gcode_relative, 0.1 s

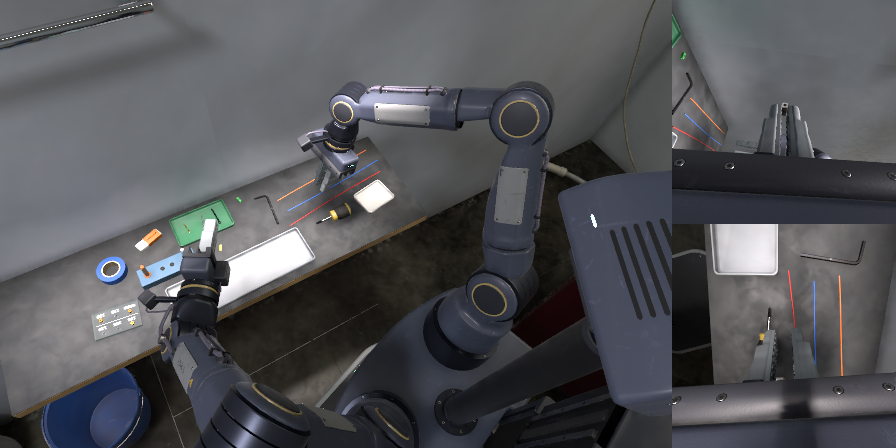R 503 -150 130, 4 26 -97, 98 -18 0, 14. L 530 130 229, 68 -73 -5, 5 -2 100, 5. Base. Camera 106 310 966, 31 -41 -86, -73 -68 7

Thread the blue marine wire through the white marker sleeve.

T1 G91 G1 X10.0 Y-2.3 Z-13.4
T2 G91 G1 X0.0 Y0.0 Z0.0 A0.0 B0.0 C0.0 S7.0
